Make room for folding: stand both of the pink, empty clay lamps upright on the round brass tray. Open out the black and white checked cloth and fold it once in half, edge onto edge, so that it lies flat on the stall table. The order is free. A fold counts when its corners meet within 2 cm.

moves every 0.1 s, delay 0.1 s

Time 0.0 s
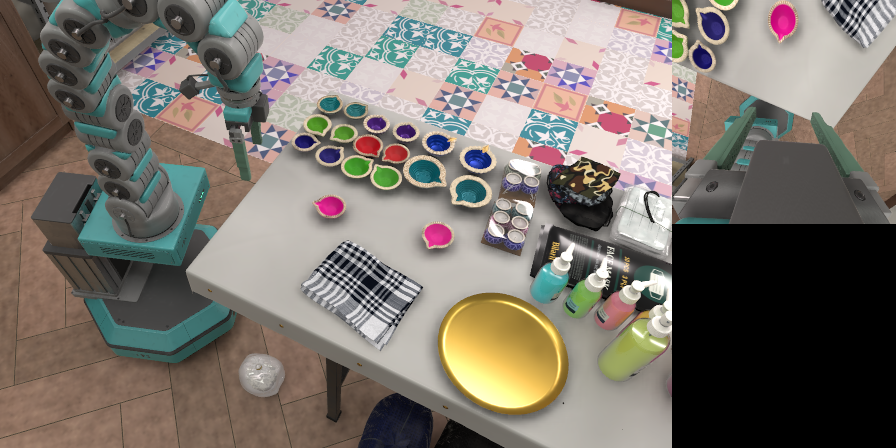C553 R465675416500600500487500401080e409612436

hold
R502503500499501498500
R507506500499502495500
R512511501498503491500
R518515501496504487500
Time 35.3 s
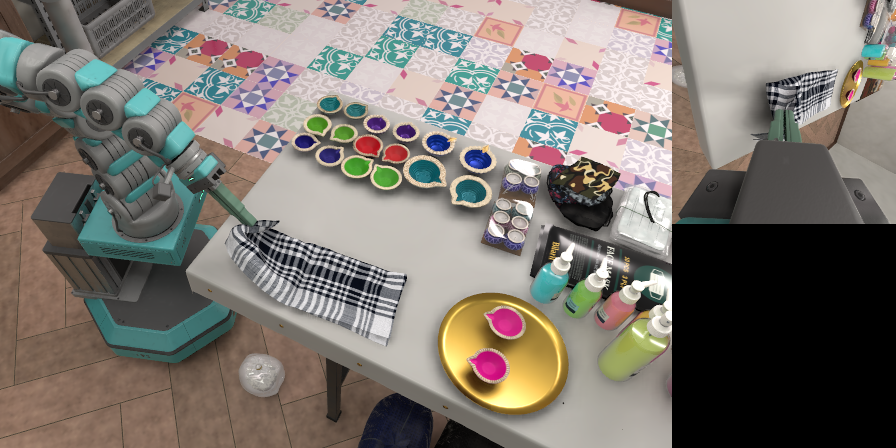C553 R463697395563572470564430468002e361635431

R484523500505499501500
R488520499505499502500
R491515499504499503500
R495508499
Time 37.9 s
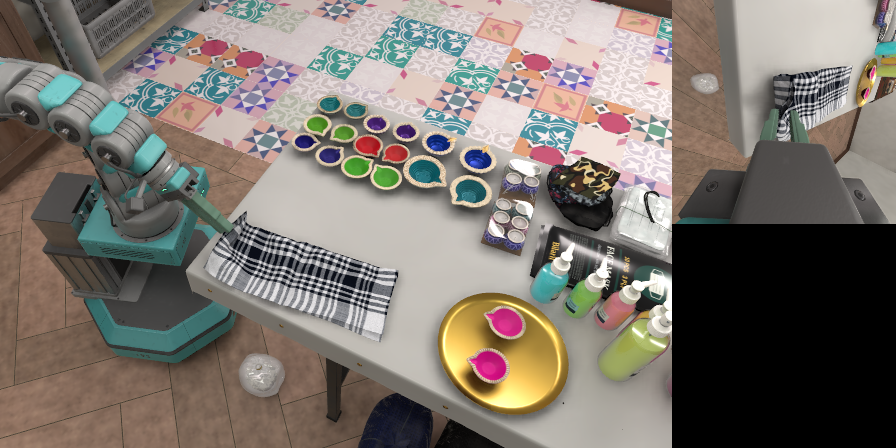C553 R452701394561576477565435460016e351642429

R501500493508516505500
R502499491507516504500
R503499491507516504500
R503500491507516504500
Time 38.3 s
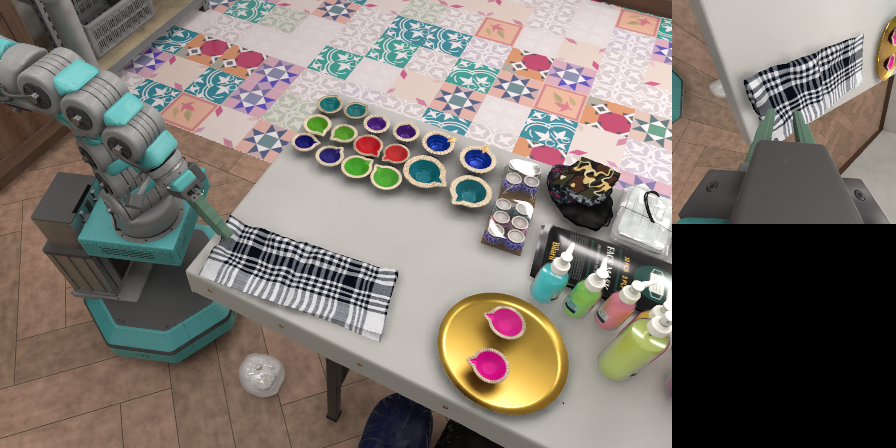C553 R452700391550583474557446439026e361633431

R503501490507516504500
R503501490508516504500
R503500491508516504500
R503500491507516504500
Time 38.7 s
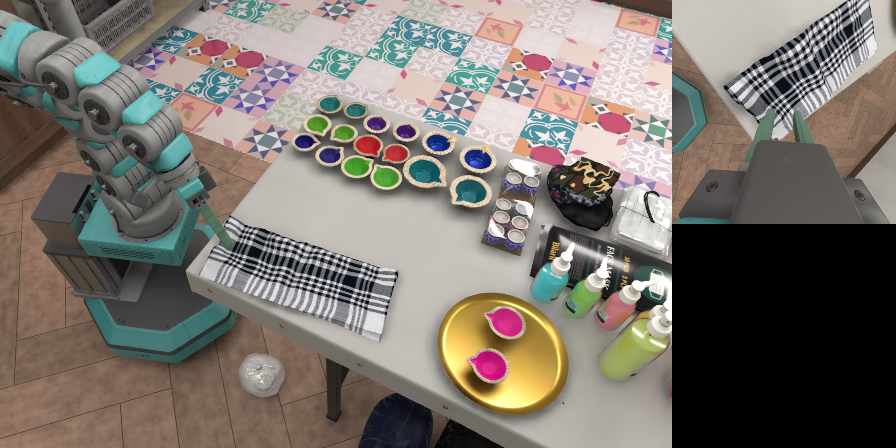C553 R453700387538589473543458420026e372626431

R503500490507516504500
R503501491508516504500
R503500491508516504500
R503500491507516504500
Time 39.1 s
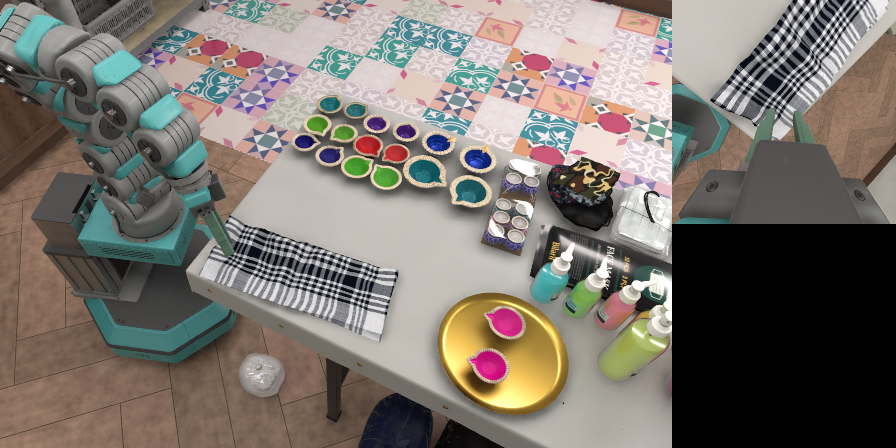C553 R454700383526594476524470408026e384622429

R503500492507515504500
R503500492508516504500
R503500492508516504500
R503500493507516504500
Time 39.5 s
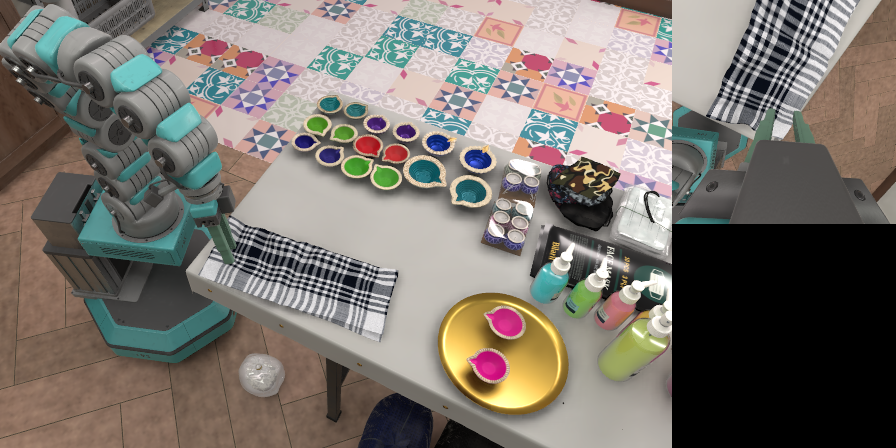C553 R456700380515597483502482402026e395621424

R503500492507516504500
R502500492508516504500
R503499492508515504500
R502500493507514504500
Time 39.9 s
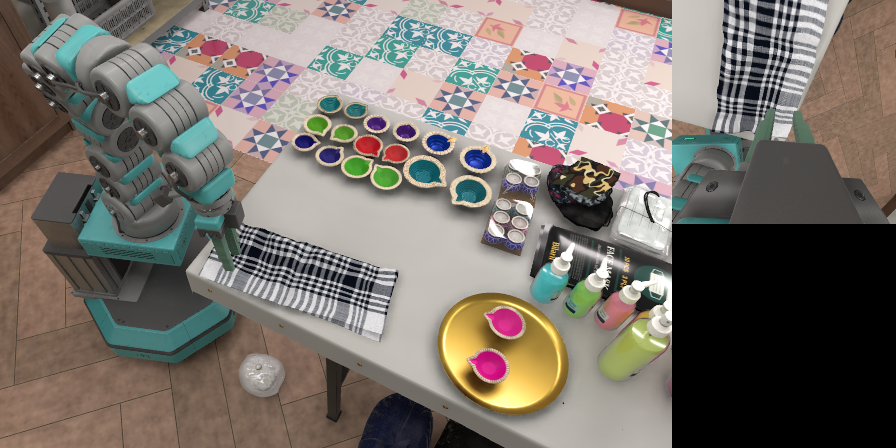C553 R457700376506599492478493403026e405621418

R503499494506513503500
R501500497504508502500
hold
hold
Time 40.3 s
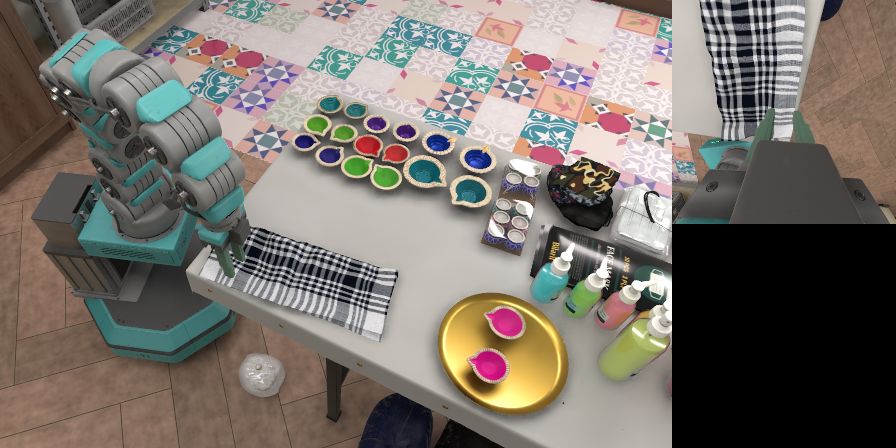C553 R458700374500600500462500408026e413622412

hold
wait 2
R499499501
R498499501
hold
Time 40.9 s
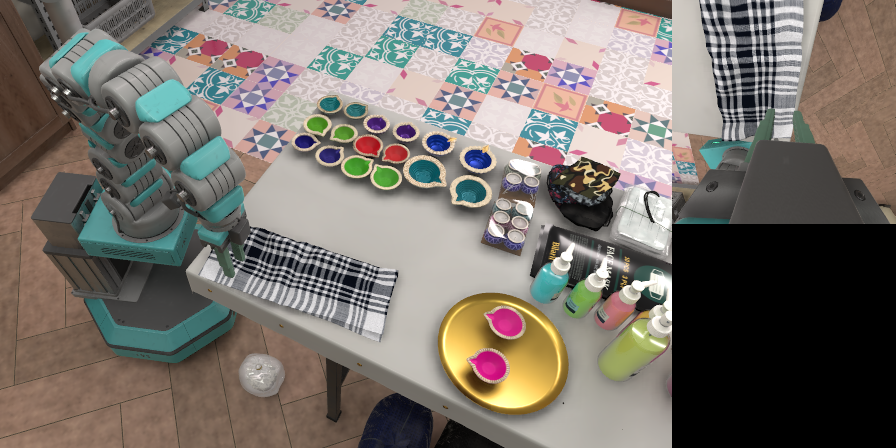C553 R458700374500600500462500408026e412622412

hold
hold
R500504498500498500500
R500510495500497500500
R501515493500496500500
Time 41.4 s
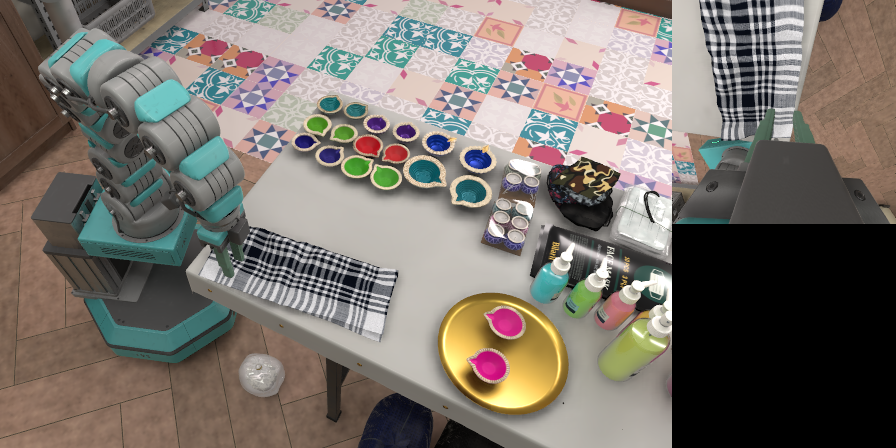C553 R458701374500600500463500407026e412622412

R501518493500495500500
R499518495
R499516498
R499513500
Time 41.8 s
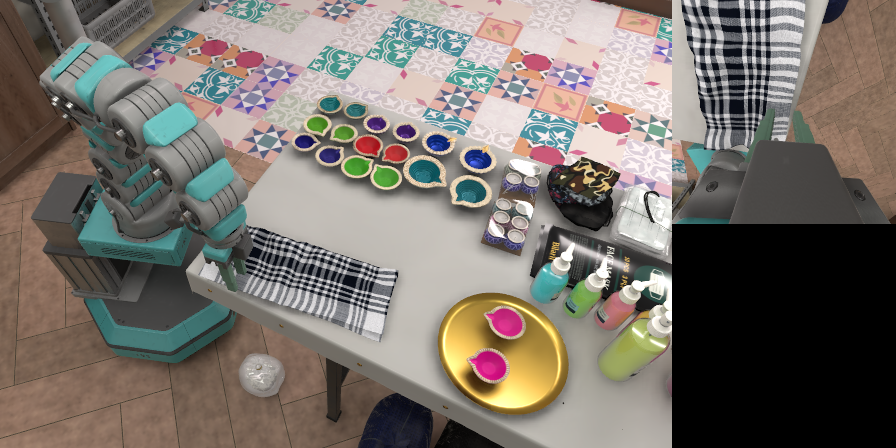C553 R458708371500600501468501405026e413625409

R500510500
hold
R499501500
hold
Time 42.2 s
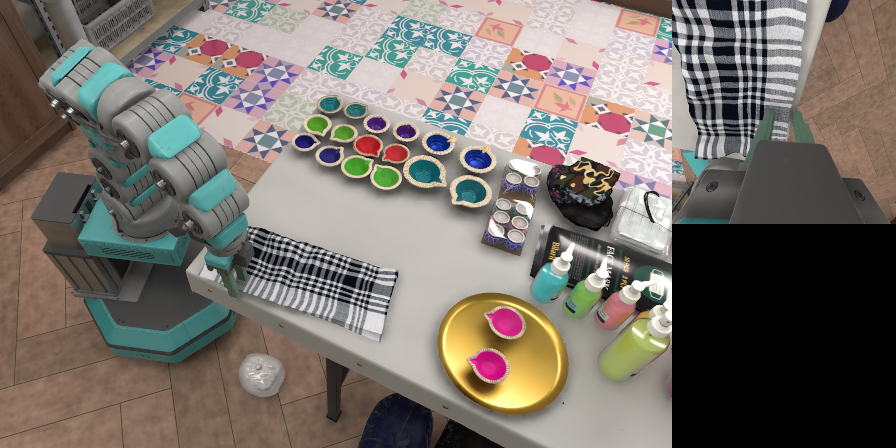C553 R458712371500600501468501405026e413627408

hold
R500500500
R500499500499500500488
hold
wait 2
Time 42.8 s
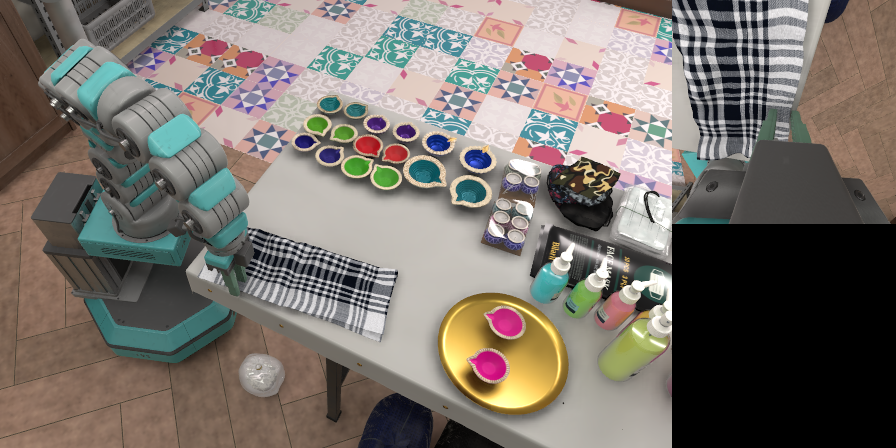C553 R458712371500600500468500405015e413627408

hold
hold
R499499500500500500493
R499499500500500500493
hold
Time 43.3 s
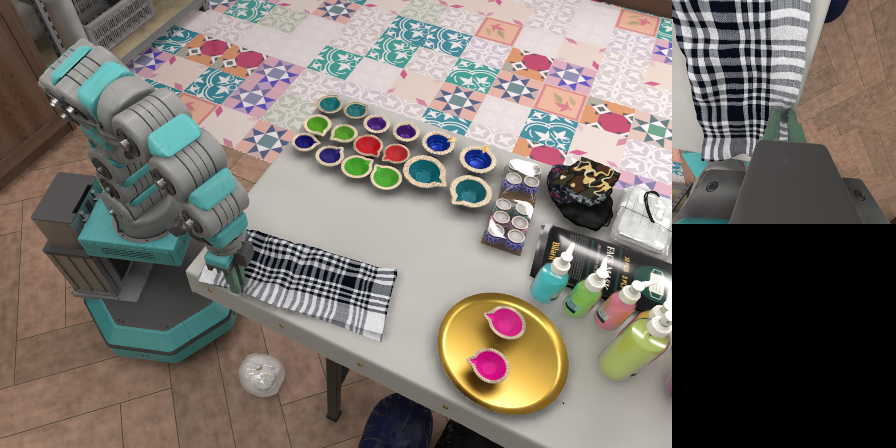C553 R458712371500600500468500405005e413627408

R500500501500500500495
hold
hold
R499499500
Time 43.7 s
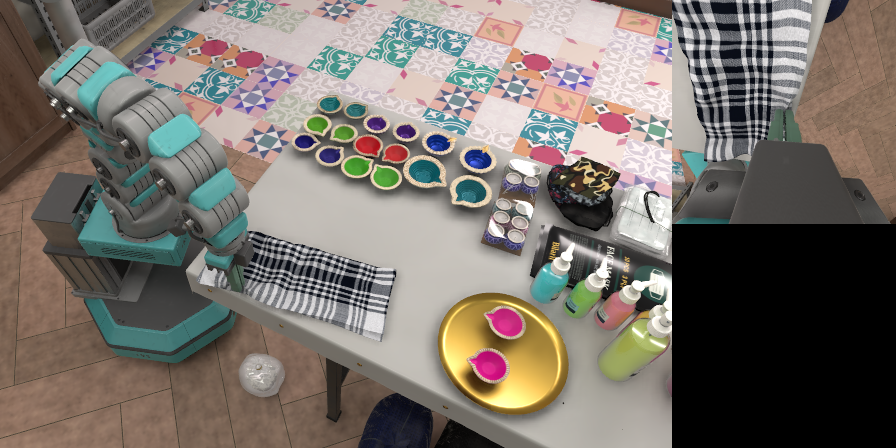C553 R458712371500600500468500405002e413627408

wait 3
R500499501
R501494503
R501488504
R501486505
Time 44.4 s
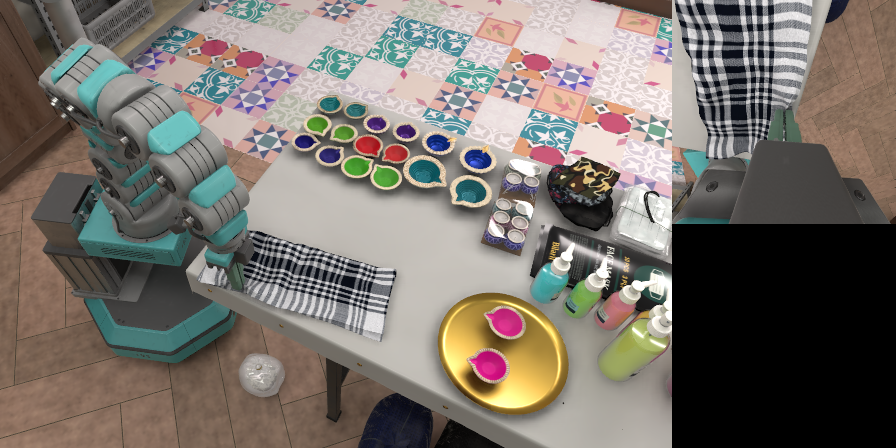C553 R459710371500600500468500405002e413626409

R502487505
R502492503
R500497501
hold
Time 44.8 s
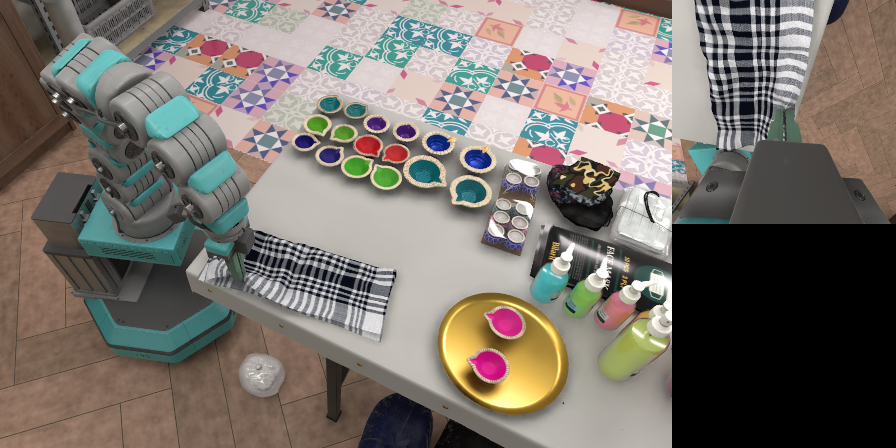C553 R459706373500600500468500405002e413624411

R499500501
hold
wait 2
R501493503
R502485506498500501500
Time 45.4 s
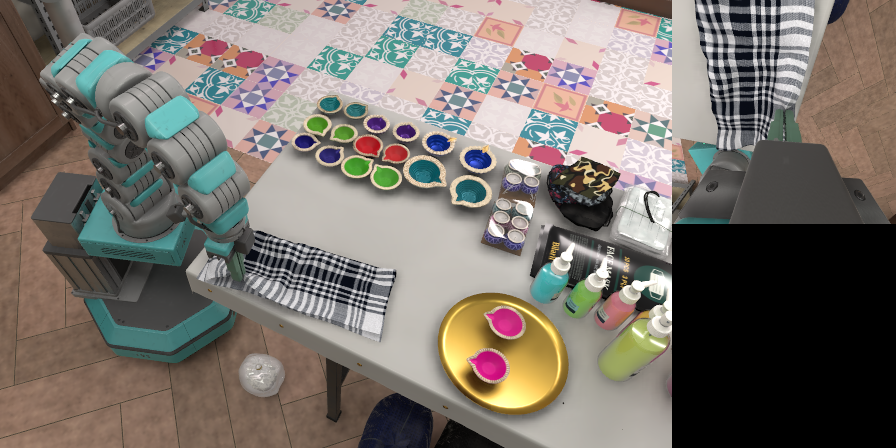C553 R459706373500600500468500405002e413624411

R504474511497501502500
R508464517496502502500
R512462524492502502500
R514466531490503504500
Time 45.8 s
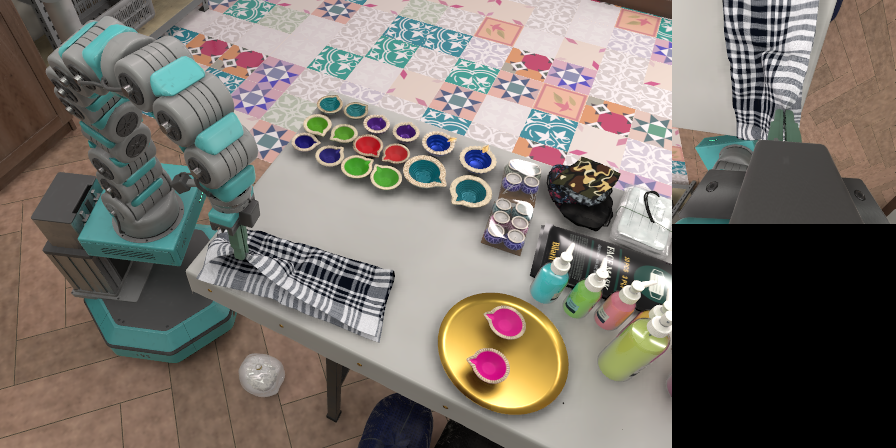C553 R462693379498600494466494406002e415620418

R516472536488503504500
R519480540488502503500
R519487542488502503500
R520494543488502503500
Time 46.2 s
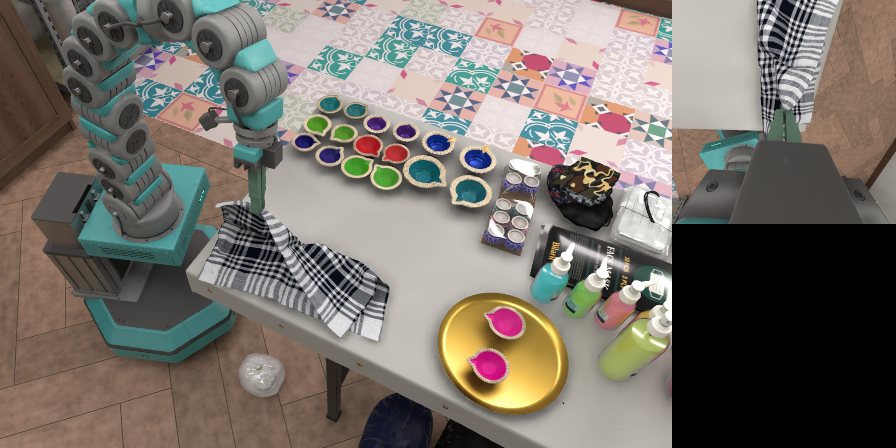C553 R470682395492597476463474410002e422616439

R520502544488502503500
R519509543488503503500
R518516540489503504500
R517521537489503506500
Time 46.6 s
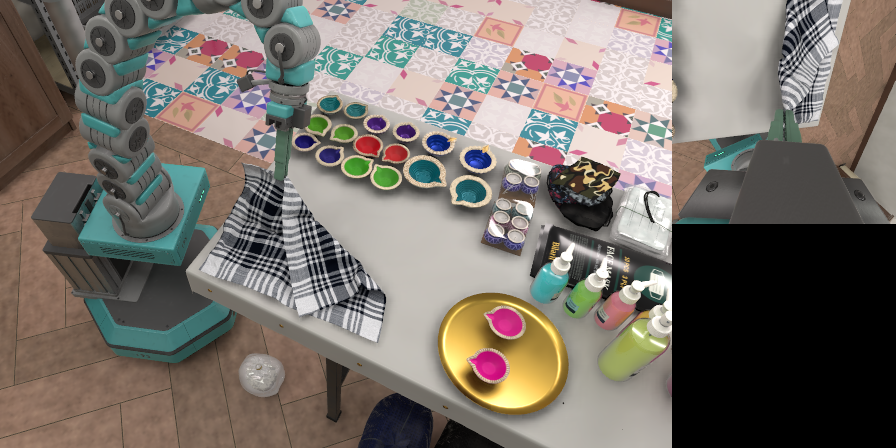C553 R478684415486590458462456419002e431620463

R515526532490503506500
R512528527490502506500
R509529520490501506500
R507529516491500506500
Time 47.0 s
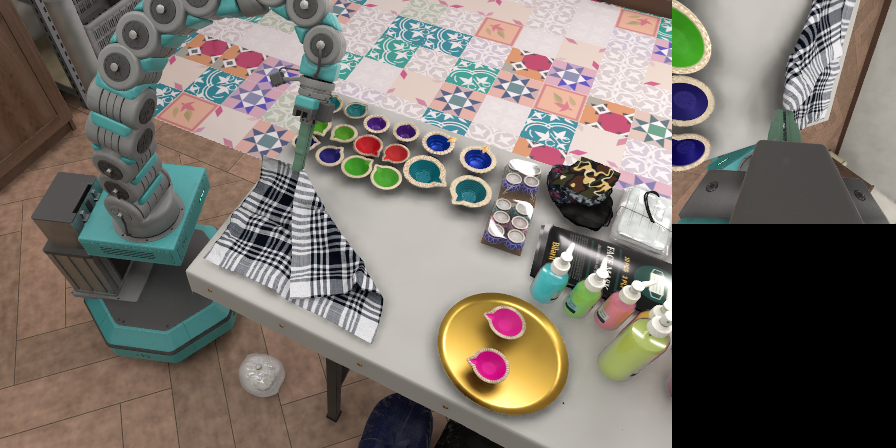C553 R484696429476579444464439429002e442632480

R505526511493500504500
R503521508494500503500
R501516504496500502500
R501512502498500501500
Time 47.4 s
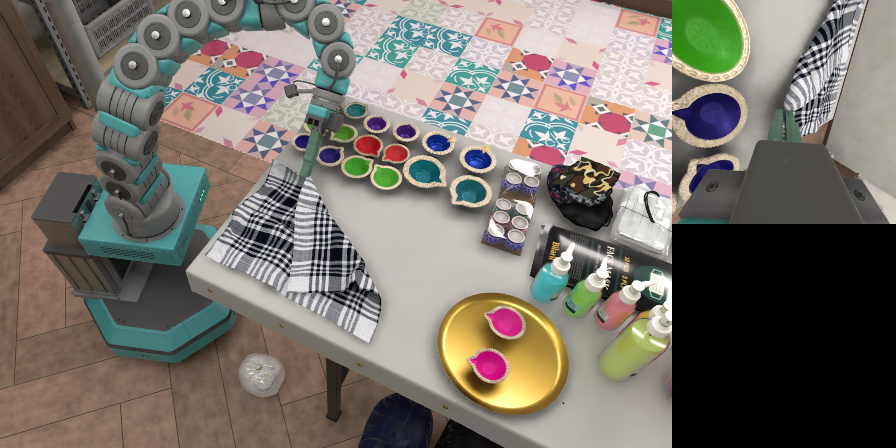C553 R487707434471571435469429437002e449644489

R500506500499500500500
hold
hold
hold
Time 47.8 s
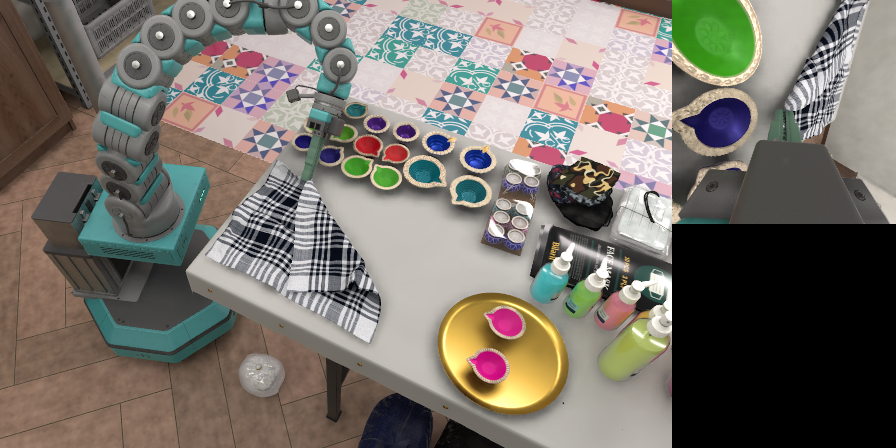C553 R487710434471570435469428438002e450647491

hold
R498500499
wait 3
R499498499500500500512
R499497499
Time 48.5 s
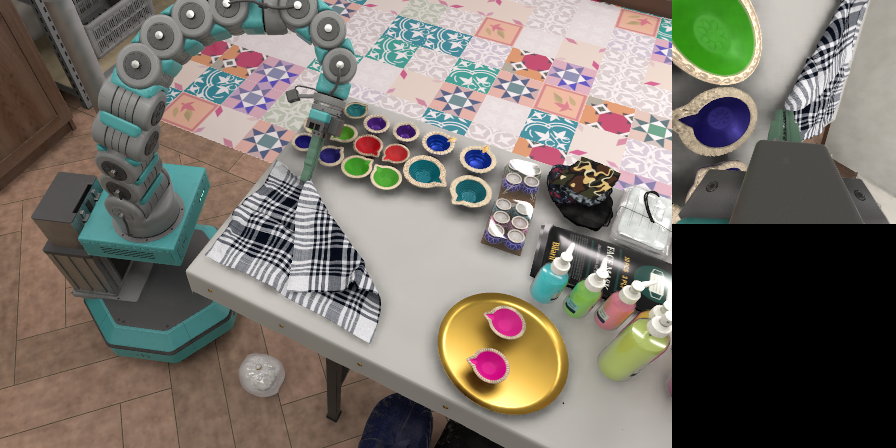C553 R487710434471570435469428438002e450647491

R499497499
hold
hold
R500498500
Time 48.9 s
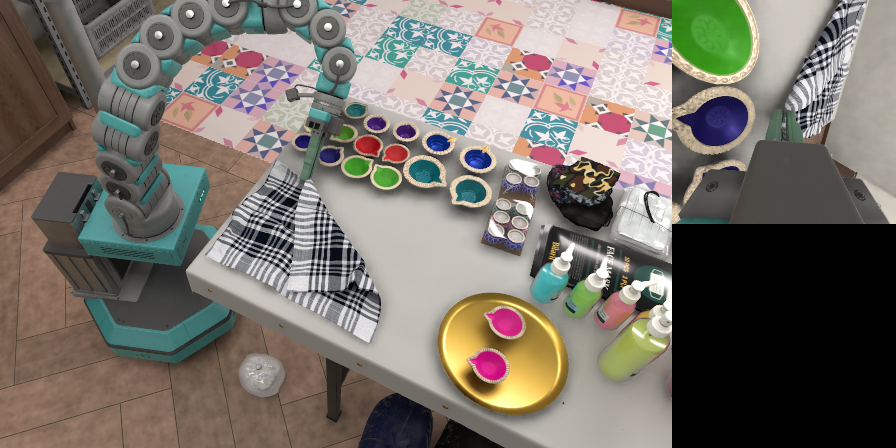C553 R487709434471570435469428438010e450646491

R501494502
R503488505
R505480505
R507475502502498499512
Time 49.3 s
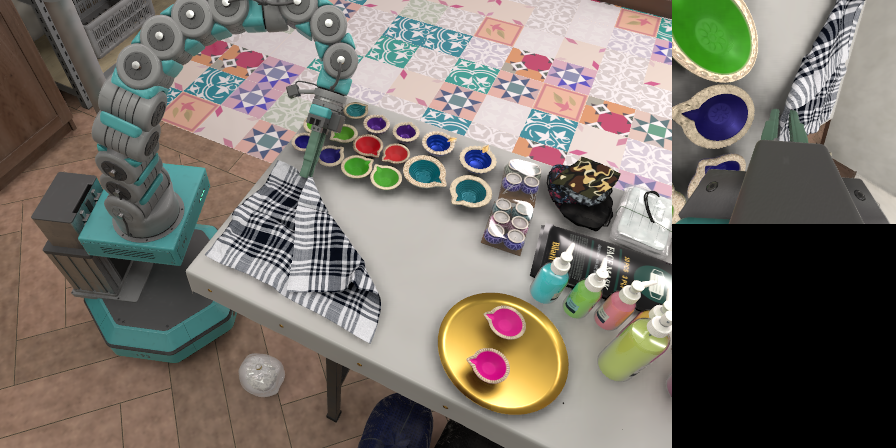C553 R487707435471570435469428438014e450645491

R507482486507494499500
R508490471511490497500
R506495462513488496500
R506496459513487496500
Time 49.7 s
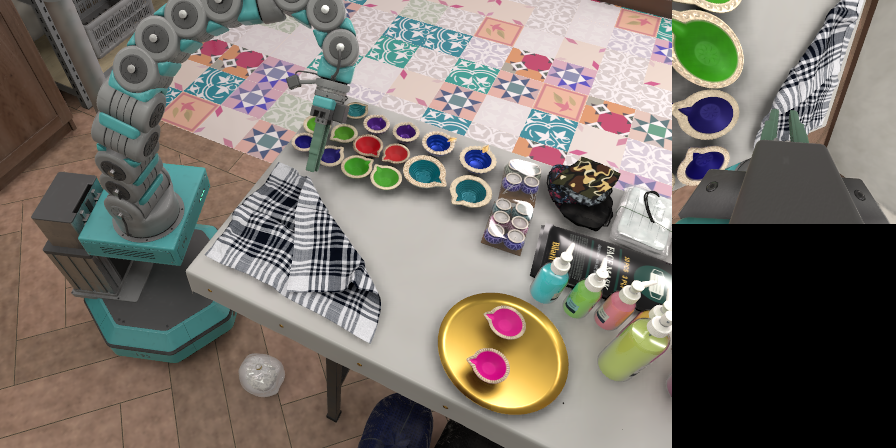C553 R491699430478576439473435429019e448638483

R507496458513487496500
R507496458513488496500
R506497458513488496500
R505497458513487496500
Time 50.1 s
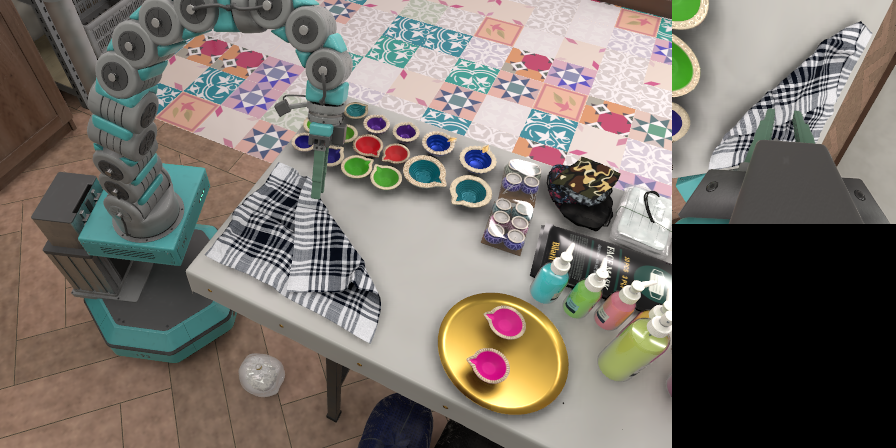C553 R495697412492588454485453413026e443628463

R506496459513487495500
R506496459513488495500
R506495460513488496500
R507495460512488496500
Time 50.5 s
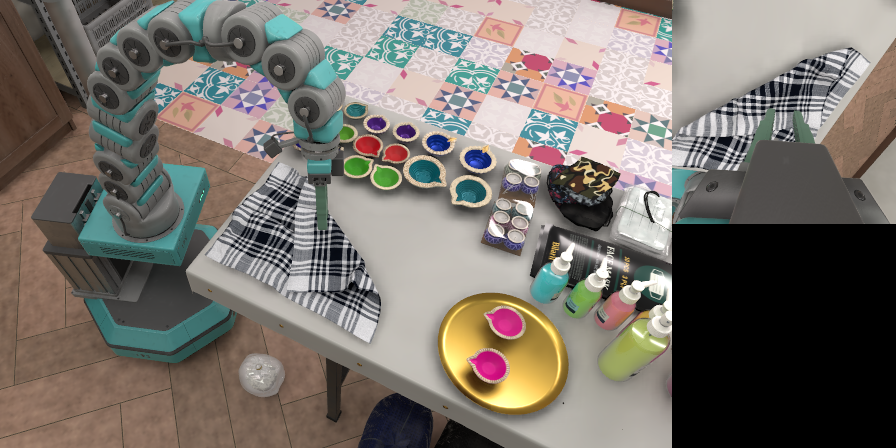C553 R498696394504596473500473404026e440624438

R506496460512488496500
R505495464512489496500
R503497472508492497500
R501499483505495498500
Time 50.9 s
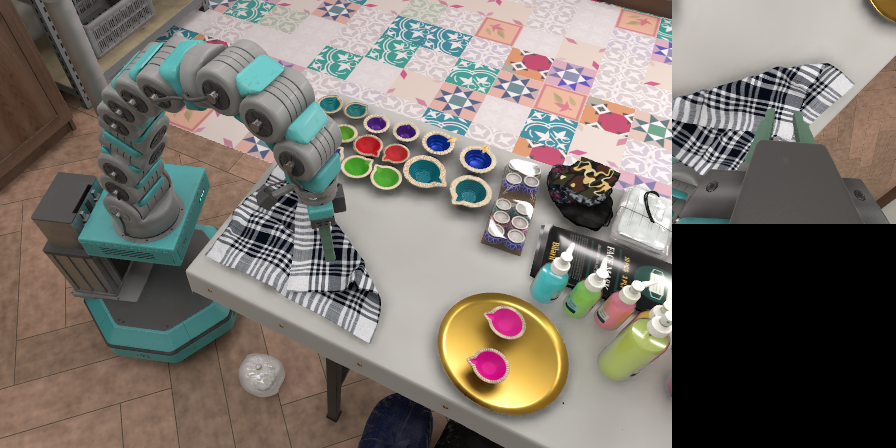C553 R501694377513599494516492402026e441628413

R501498494502497499500
R500499499
hold
R499499500
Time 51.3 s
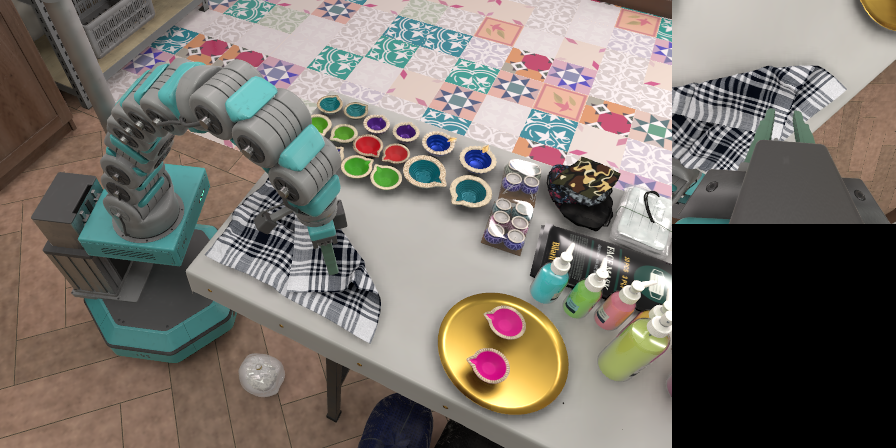C553 R502694372514599499521496402026e443631407

hold
hold
R500499501
hold
hold
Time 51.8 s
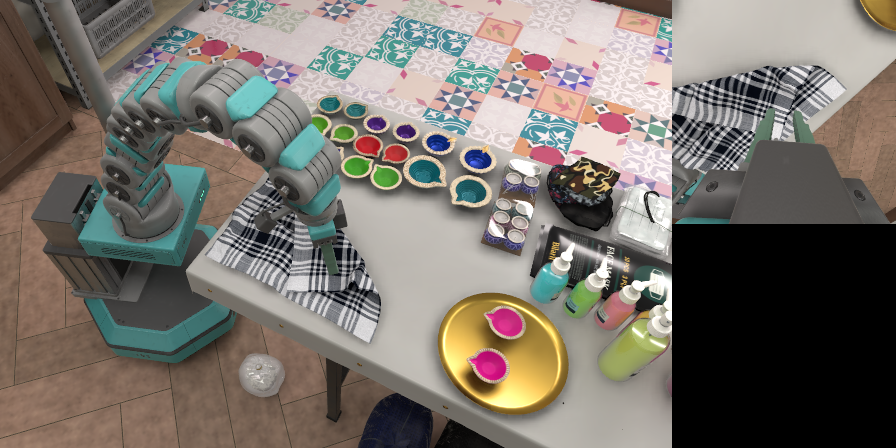C553 R502694372514599499521496402026e443631408

R499499501
hold
hold
R497500501501506500500
R495501501501513501500
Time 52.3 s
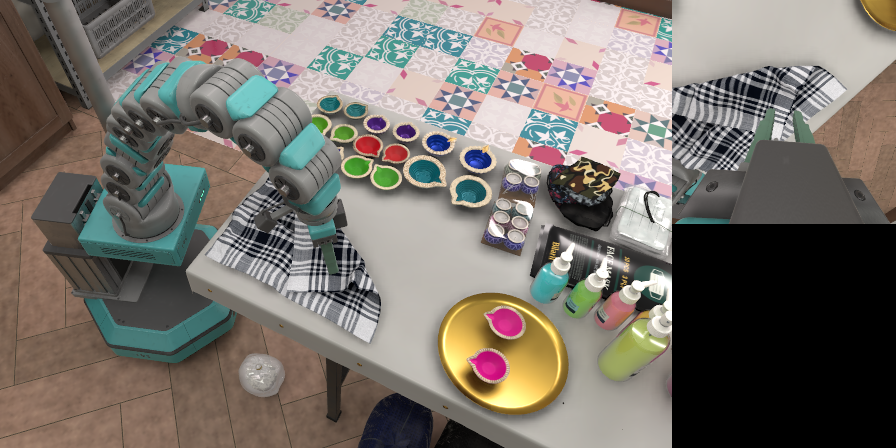C553 R502694372514599499520496402026e443631408

R494501501501516501500
R494502501501517501500
R493502502501517501500
R494503502502517501500
